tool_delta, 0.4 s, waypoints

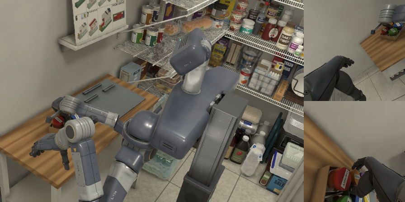R -256 996 1239, 16 91 39, -73 -16 66, 48, tips 7 19 123, 26 79 125, 6 85 127, -10 43 56, -22 42 51. L -189 829 787, 0 100 0, 87 0 -50, 96, tips 15 12 123, 21 -106 124, 4 -106 125, -13 -107 122, -28 -104 102. Base. Camera 1070, 10 56 82, 98 -18 0

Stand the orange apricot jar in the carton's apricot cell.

R499500502500500500508t501490501i500501500m500497500r500500500l501499501 L500500500 B500500500
